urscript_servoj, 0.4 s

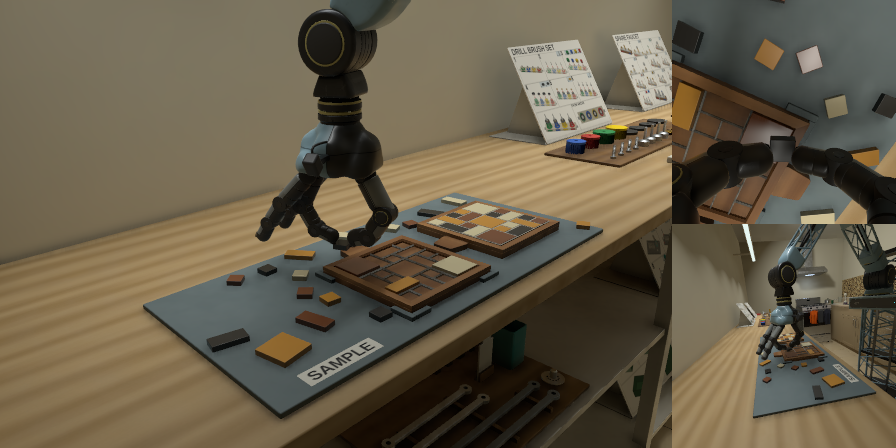R joints -6 45 0 93 0 41 1, 781 84 64, 1 1 -100, 100 9 1, 14, tips 0 -21 158, 30 116 164, 0 16 161, -30 116 164. Torso joints 556. Camera 378 738 376, 50 -79 -35, -85 -52 -3
servoj([-0.1114, 0.7892, 0.0032, 1.6281, 0.0038, 0.7137, 0.0173])
rq_move(231)
set_thumb([0.000, -0.021, 0.158])
set_index([0.030, 0.116, 0.164])
set_middle([0.000, 0.016, 0.161])
set_ring([-0.030, 0.116, 0.164])
set_torso([0.556])

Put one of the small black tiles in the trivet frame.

servoj([-0.0522, 0.7019, -0.0582, 1.8239, 0.0636, 0.6117, 0.1165])
rq_move(255)
set_thumb([0.000, -0.019, 0.157])
set_middle([0.000, 0.013, 0.159])
